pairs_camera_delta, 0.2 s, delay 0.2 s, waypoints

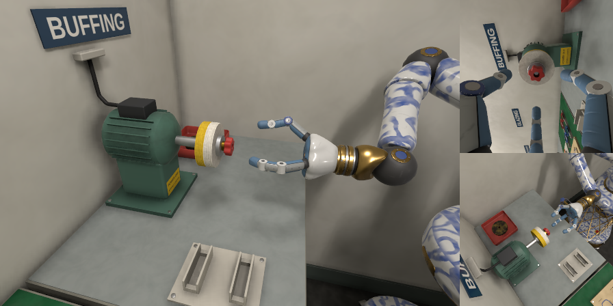R 65 -5 533, -97 -12 22, -14 99 -7, 90, tips 0 -53 147, 45 26 146, -46 26 147. Base. Camera 427, 0 -86 -51

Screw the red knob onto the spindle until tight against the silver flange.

done
